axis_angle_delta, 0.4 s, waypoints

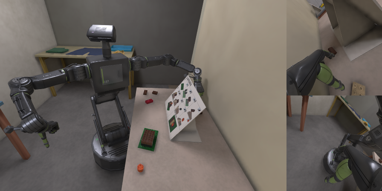R 340 -449 72, 0 -1 -100, -98 19 0, 86, tips 15 -4 124, 24 97 125, 7 97 125, -10 40 66, -22 39 59. L 384 614 51, 0 0 -100, -87 50 0, 96, tips 15 10 123, 24 -104 125, 6 -105 125, -10 -40 66, -21 -39 60. Base. Camera 1042 -261 680, -74 42 -52, 48 88 2

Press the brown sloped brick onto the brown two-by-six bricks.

right position: 0.1 0.0 0.0; rotation: 0.44 -0.90 -0.04 0.1; gripper: 8.7; index: 0.0 0.0 0.0; middle: 0.0 0.0 -0.1; little: 0.0 0.0 0.0
left position: 11.2 -5.8 -1.1; rotation: 0.11 -0.09 0.99 2.3; gripper: 9.2; thumb: 0.0 -0.4 0.1; index: 0.0 0.3 0.0; middle: 0.0 0.5 0.0; little: 0.0 0.0 -0.1
base: 0.0 0.0 0.0
